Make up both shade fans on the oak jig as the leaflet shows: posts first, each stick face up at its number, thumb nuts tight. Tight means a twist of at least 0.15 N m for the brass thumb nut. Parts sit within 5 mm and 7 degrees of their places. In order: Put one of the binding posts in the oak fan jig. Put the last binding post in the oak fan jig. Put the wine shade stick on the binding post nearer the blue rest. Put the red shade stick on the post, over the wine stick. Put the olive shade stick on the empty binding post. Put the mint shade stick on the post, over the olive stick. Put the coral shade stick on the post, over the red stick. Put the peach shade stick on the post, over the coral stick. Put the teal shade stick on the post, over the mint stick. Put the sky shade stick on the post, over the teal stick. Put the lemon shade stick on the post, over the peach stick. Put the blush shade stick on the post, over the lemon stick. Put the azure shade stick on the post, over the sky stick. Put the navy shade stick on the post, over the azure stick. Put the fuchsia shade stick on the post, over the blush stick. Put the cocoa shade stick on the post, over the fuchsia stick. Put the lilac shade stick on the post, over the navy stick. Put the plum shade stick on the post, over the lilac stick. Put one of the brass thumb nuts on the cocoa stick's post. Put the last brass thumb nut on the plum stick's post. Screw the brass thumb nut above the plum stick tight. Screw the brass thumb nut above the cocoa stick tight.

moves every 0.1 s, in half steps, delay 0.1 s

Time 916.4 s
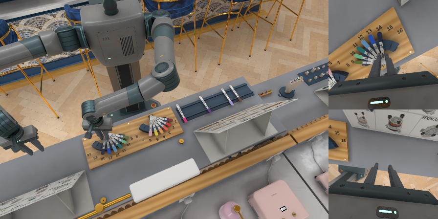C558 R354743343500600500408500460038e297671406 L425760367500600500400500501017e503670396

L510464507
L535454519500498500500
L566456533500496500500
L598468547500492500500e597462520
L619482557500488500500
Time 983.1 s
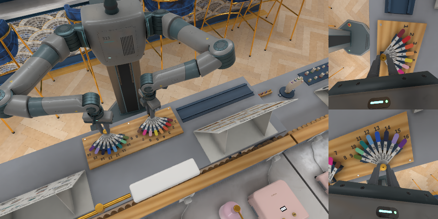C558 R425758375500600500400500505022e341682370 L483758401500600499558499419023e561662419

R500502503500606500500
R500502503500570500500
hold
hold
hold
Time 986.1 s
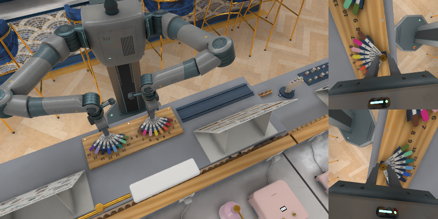C558 R425758375500600500557500418030e341681370 L483758401500600499451501587031e559658419

R501498501500352500500 L500498503500352500500e497492500
R501498501500352500500 L500500503501352501500
R501498501500352500500e504496499 L501498501500352503500
R500498503499352499500 L501498501499352501500
R500498503499352499500 L501498501499352501500e494490500
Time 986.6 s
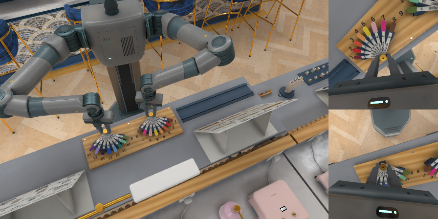C558 R425758375500600501600500508030e341681370 L483758401500600500400500502031e559657419

R500498503500352500500 L500498503500352500500
R500498503500352500500 L500498503500352500500
R501498501500362500500 L500498503500362500500
R501498501500380500500e501498499 L500498503499380501500e494494500
R500498503500412500500 L500498503499412501500
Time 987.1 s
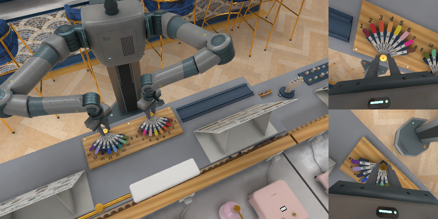C558 R425758375500600500544500590030e341680370 L483758401501600500447500415031e558655419

R500498503500448500500 L500498503499448501500
hold
hold
R501498501500500500487 L500500503500498500487
hold
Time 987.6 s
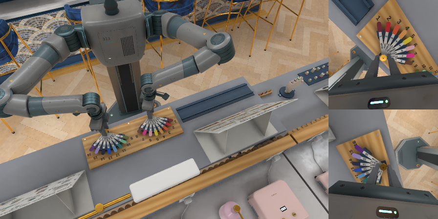C558 R425758375500600500506500600030e341680370 L483758401500600499484499401031e558654419

hold
hold
R500498503500504500500 L500500503500516500500
R500498503500510500495 L500500503500542500500
R500498503500538500500 L500500503500578500500
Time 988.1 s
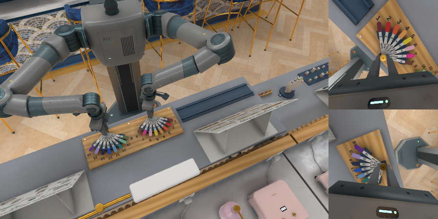C558 R425758375500600500507500600022e341680370 L483758401500600499483499402023e558654419

R500498503500580500500 L500500503500610500500e506510500
R500498503499616501500 L500500503501632499500
R500498503499636501500 L500500503501642499500
R500498503500644500500e501500499 L500500503501646499500e504510499
R500498503499648499500 L500500503500648500500
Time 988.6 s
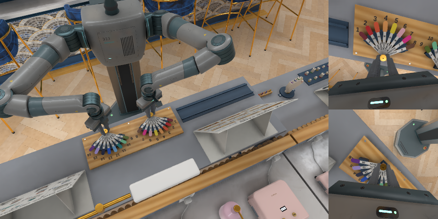C558 R425758375500600500558500581022e341680370 L483758401500600499422500438023e558656419

R500498503499648499500 L500500503500648500500
R500498503500648500500 L500500503500648500500e506510500
R501498501500648500500 L500500503501648499500
R503498503500648500500e501500499 L500500503501648499500
R503498503500648500500 L500500503499648499500e501510499
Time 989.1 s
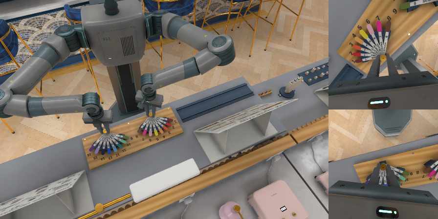C558 R425758375500600500600500491022e341681371 L483758401500600499407500536023e559657419

R503498503500648500500 L500500503500650500500
R503498503500648500500 L500500503500650500500
R501498501499648499500 L500500503500648500500e506508500
R501498501499648499500 L500500503500648500500
R501498501499648499500 L500500503500648500500
